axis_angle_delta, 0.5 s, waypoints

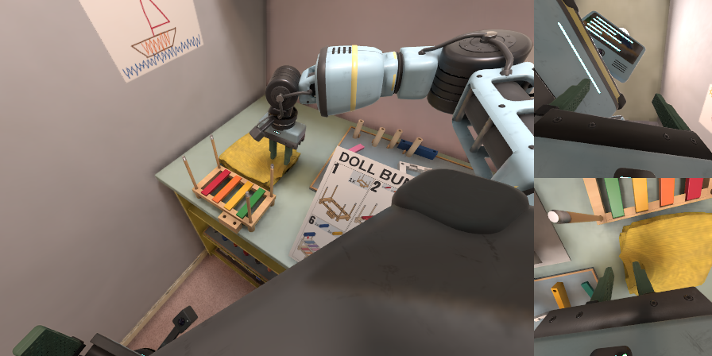R 525 -293 115, 0 -1 -100, 89 46 0, 34. L 225 92 306, 0 -20 98, 77 63 13, 110. Base. Head -30 50. Camera 161 -39 548, 56 -32 -76, -50 -87 0

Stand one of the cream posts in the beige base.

right position: -6.3 -19.9 -0.2; rotation: 0.35 0.43 0.83 0.9
left position: 0.0 0.0 0.0; rotation: -1.00 -0.02 -0.01 0.1
base: 0.0 0.0 0.0
